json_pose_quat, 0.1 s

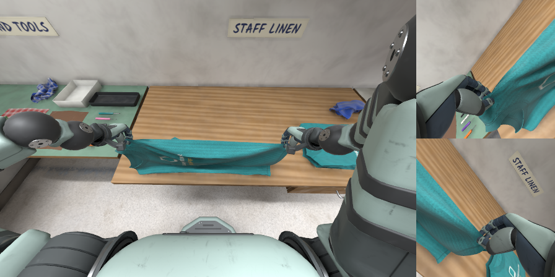R 408 -288 1042, 0 1 -100, 100 -2 0, 0, tips 14 37 102, 19 49 105, 3 49 105, -11 45 102. L 422 304 1042, 1 0 -100, -100 2 -1, 1, tips 14 -37 102, 17 -52 105, 3 -50 105, -11 -46 102. Base. Head 0 55. Camera 126 1 1491, 57 0 -82, 0 -100 0
{"right": {"position": [0.408, -0.288, 1.042], "rotation": [0.003, -0.713, -0.701, -0.001], "gripper": 0.000, "thumb": [0.014, 0.037, 0.102], "index": [0.019, 0.049, 0.105], "middle": [0.003, 0.049, 0.105], "ring": [-0.011, 0.045, 0.102]}, "left": {"position": [0.422, 0.304, 1.042], "rotation": [0.003, -0.700, 0.714, -0.002], "gripper": 0.001, "thumb": [0.014, -0.037, 0.102], "index": [0.017, -0.052, 0.105], "middle": [0.003, -0.050, 0.105], "ring": [-0.011, -0.046, 0.102]}, "base": [0.000, 0.000, 0.000], "head": [0.001, 0.960]}

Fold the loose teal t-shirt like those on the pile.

{"right": {"position": [0.410, -0.288, 1.045], "thumb": [0.016, 0.058, 0.091], "index": [0.017, 0.033, 0.098], "middle": [0.004, 0.042, 0.101]}, "left": {"position": [0.424, 0.304, 1.045], "gripper": 0.000, "thumb": [0.017, -0.058, 0.091], "index": [0.017, -0.034, 0.098], "middle": [0.004, -0.043, 0.101]}}
